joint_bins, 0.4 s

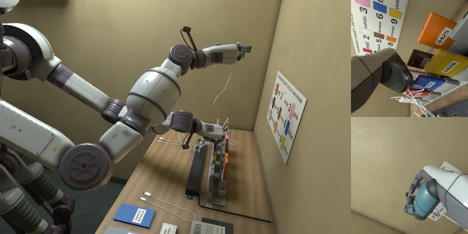R joints 72 21 -42 94 -3 -50 140, 933 -11 624, 70 71 6, 71 -70 -1, 2, tips 25 42 133, 28 73 135, 9 56 78. L joints 59 5 -46 73 -21 -74 21, 901 30 180, 33 58 -75, -94 24 -23, 0, tips 20 -49 152, 26 -70 155, 9 -56 79. Torso joints 542. Base. Camera 611 -797 718, 9 89 -44, 100 -10 2

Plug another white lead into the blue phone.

128 128 128 128 128 128 128 1 128 128 128 128 128 128 128 128 128 126 129 125 130 124 129 134 0 128 128 128 128 128 128 128 128 128 128 128 128 128
